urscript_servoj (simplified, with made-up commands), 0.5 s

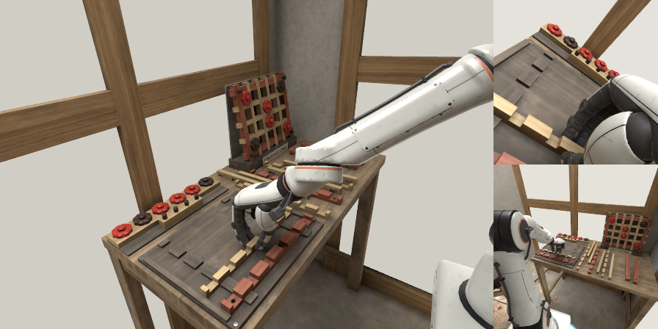R joints -23 1 123 -56 30 61, 594 160 39, 8 -1 -100, 99 -13 8, 13, tips 21 47 176, 34 82 178, 9 82 178, -14 61 79, -31 59 72. Torso joints 343. Base. Camera 286 625 524, 50 -75 -44, -84 -53 -6
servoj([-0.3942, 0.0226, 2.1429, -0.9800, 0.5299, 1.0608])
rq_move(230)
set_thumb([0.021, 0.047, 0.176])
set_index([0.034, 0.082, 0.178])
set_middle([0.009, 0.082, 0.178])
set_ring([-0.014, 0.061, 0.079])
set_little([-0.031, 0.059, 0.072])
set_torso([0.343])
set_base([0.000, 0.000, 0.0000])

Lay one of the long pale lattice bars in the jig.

servoj([-0.3919, 0.0234, 2.1449, -0.9820, 0.5234, 1.0673])
rq_move(207)
set_thumb([0.021, 0.041, 0.176])
set_index([0.034, 0.089, 0.178])
set_middle([0.009, 0.090, 0.178])
set_ring([-0.014, 0.058, 0.083])
set_little([-0.031, 0.058, 0.074])
